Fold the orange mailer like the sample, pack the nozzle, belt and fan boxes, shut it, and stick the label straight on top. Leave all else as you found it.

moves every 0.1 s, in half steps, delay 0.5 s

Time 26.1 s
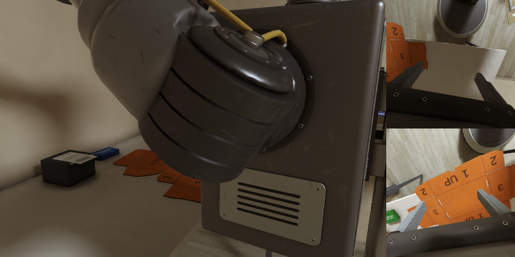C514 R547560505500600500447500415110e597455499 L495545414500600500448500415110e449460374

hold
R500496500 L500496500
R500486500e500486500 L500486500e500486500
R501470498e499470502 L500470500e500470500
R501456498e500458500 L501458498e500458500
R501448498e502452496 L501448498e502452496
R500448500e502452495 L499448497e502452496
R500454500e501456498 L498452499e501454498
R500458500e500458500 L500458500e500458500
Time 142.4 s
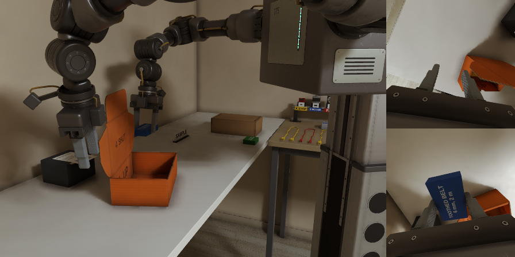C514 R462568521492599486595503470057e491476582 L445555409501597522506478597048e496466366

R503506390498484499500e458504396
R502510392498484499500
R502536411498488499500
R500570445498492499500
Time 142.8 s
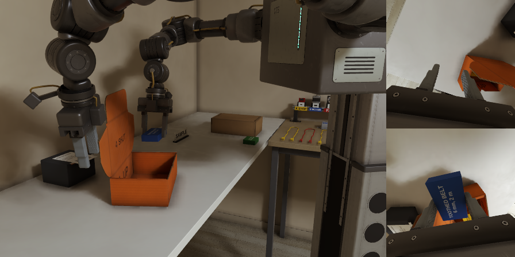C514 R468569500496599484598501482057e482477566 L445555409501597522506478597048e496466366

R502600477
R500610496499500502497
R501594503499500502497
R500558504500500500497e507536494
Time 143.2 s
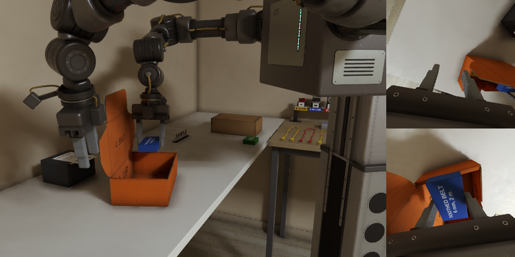C514 R468572479499599483600500492057e475480546 L445555409501597522506478597048e496466366

R501526503500500500512e503510499
R502508501
hold
hold
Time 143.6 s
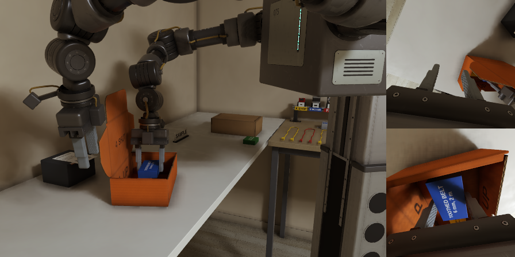C514 R468592475499599483600500494057e476495541 L445555409501597522506478597048e497466366

R499500502
hold
hold
hold
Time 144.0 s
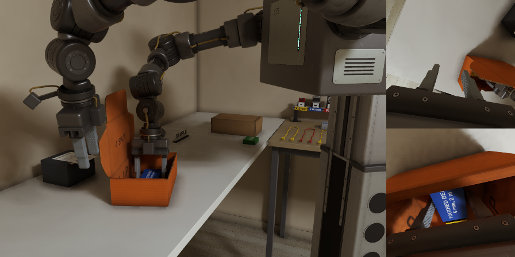C514 R468596476499599483600500494069e476496540 L445555409501597522506478597048e496466366

R500454500
R500410500
R499388506
R503396519e498424530
R507418549503504499500
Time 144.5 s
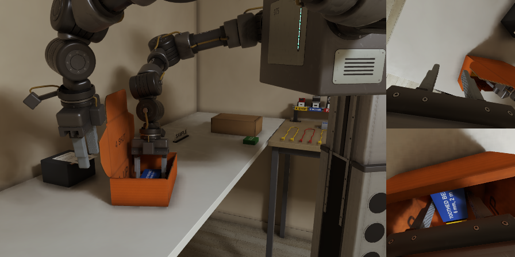C514 R468596476499599483600500494069e476496540 L445555409501597522506478597048e496466366

R512448582503506499500
R513476604503506497500
R513490613503508497500
R515498614503508497500
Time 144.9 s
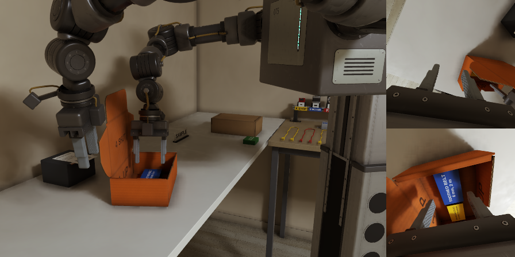C514 R468576477499599483600500494069e475483545 L445555409501597522506478597048e496466366

R513498604503506499500
R508498565503504499500e530508555
Re515526524
Re508544508
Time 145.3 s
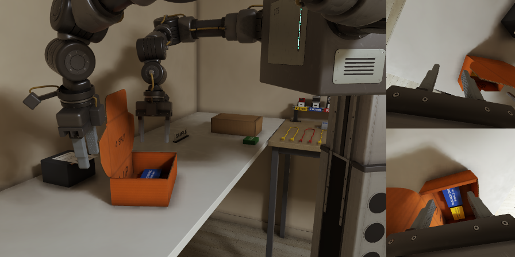C514 R471569500499599485599499488069e480477562 L445555409501597522506478597048e496466366

R499502497e508546508
Re508546506
R500500504500500500505e510546507
R505498537502502501500e526528531
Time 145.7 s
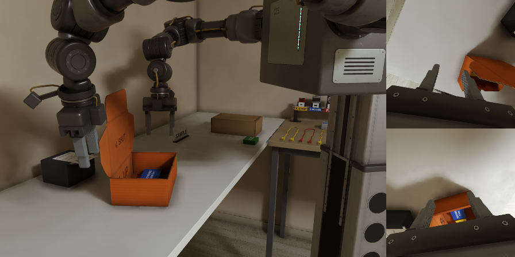C514 R473568511499599486599499486069e487479575 L445555409501597522506478597048e496466366

R511498579504506500500e545506561
R517498606503508499500e561488579
R525500612503508499500
R542502602503508499500
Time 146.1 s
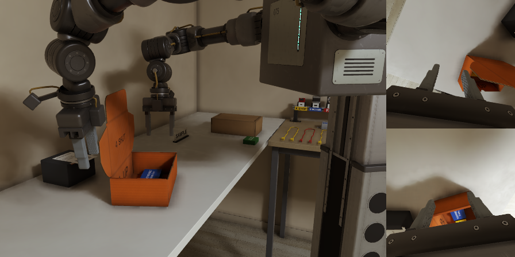C514 R472568511499599486599499486069e489489577 L445555409501597522506478597048e496466366

R564504587504508500500
R582508571504508500500
R592510558505506498500
R597512552503506497500
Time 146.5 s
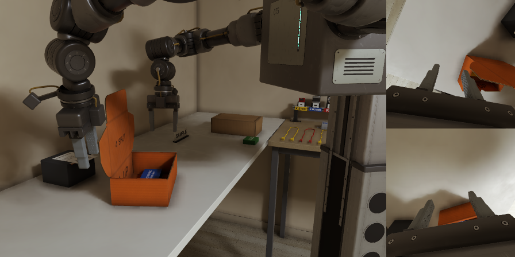C514 R476568530499599488598499481074e501488591 L445555409501597522506478597048e496466366

R599512553503508499500
R599512553503508499500
R598512554503508499500
R599512553503508497500
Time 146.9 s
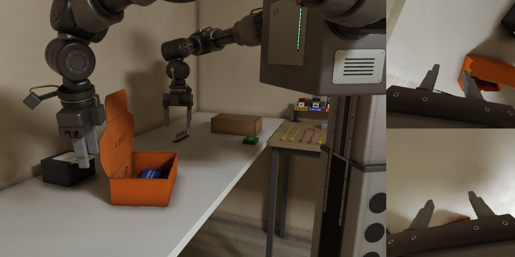C514 R492570546499600491597499476074e517487604 L445555409501597522506478597048e496466366

R597512552505508498500
R572510536503506499500
R539506520
R517504510e519486506
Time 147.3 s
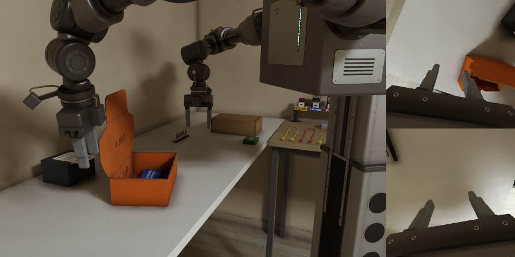C514 R512572556499600493596499471074e535484613 L445555409501597522506478597048e496466366

R511502509e512486503
R514502508500502500500e502470501 Le501498498
R516502509e495464498
R516500509e486458498
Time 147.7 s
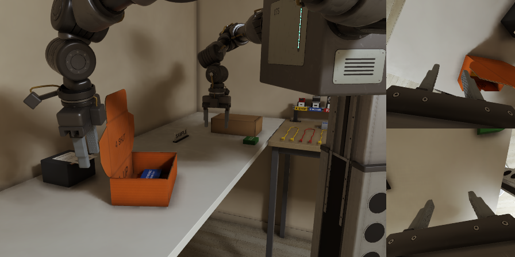C514 R527574564499600495594499467074e549479618 L445555409501597522506478597048e496466366

R516498507e485452495
R516498507e479454493
R516502507502500501500e481464494
R516500507e487468494
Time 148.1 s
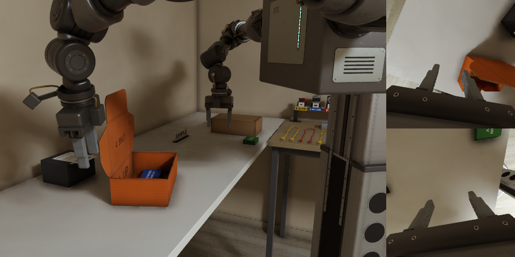C514 R529575566500600495594499466074e551476618 L445555409501597522506478597048e496466366

R515502506
R516502507
R516500509501502498500
R534504517
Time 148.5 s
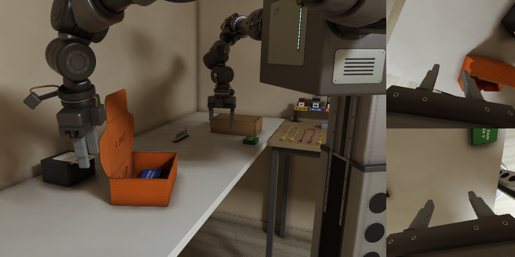C514 R532575567500600496594499466074e549468617 L445555409501597522506478597048e496466366

R566510534503504499500
R588510548503508499500
R598510554504508500500
R598510554504508502500
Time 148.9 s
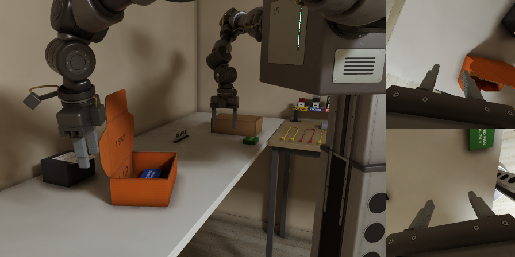C514 R536575569500600497594499465074e548464617 L445555409501597522506478597048e496466366

R598512554504508502500
R576508545502506501500
R540504522
hold
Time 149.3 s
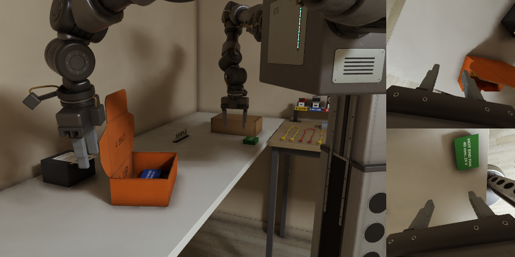C514 R551577577500600499592499461074e551455616 L445555409501597522506478597048e496466366

hold
R498500499
R500506500
R503534503501502498500
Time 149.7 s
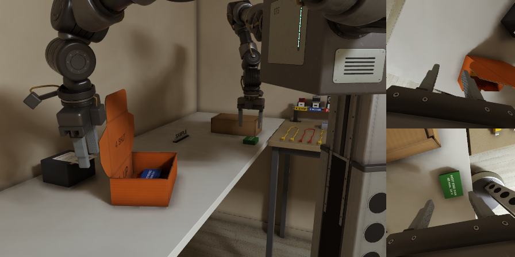C514 R567579585500600500591500458074e555454616 L445555409501597522506478597048e496466366

R505562504
R503574503
R499568502
R498548499
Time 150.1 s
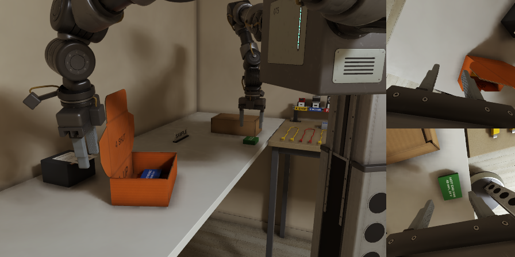C514 R567580585500600500591500458074e555455616 L445555409501597522506478597048e496466366

R501526498
hold
R500502500
hold
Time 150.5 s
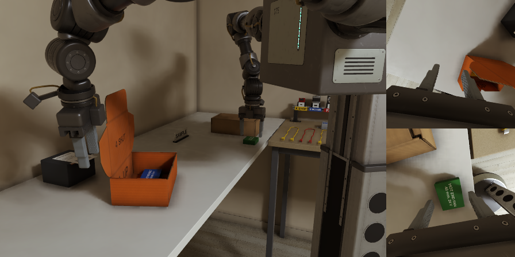C514 R567593586501600500590500457074e555469618 L445555409501597522506478597048e496466366

R499500502500500500497
R500500500500500500497
R500500500500500500497
R501498498500500500497
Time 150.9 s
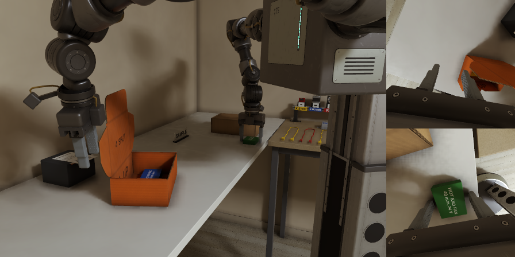C514 R567597586501600500590500457074e555472619 L445555409501597522506478597048e496466366

hold
R502500501500500500497
hold
R500500500500500500497
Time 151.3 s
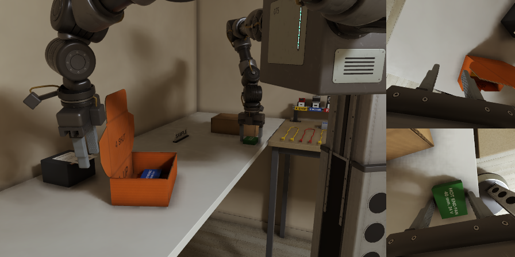C514 R567597586501600500590500457071e555472619 L445555409501597522506478597048e496466366

hold
R500500500500500500497
R500500500
R501500498500500500497
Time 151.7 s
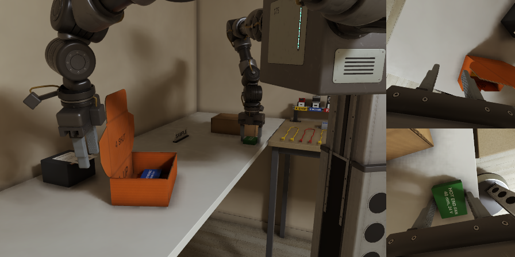C514 R567597586501600500590500457065e555472619 L445555409501597522506478597048e496466366

hold
R500500500500500500497
hold
R500500500500500500497
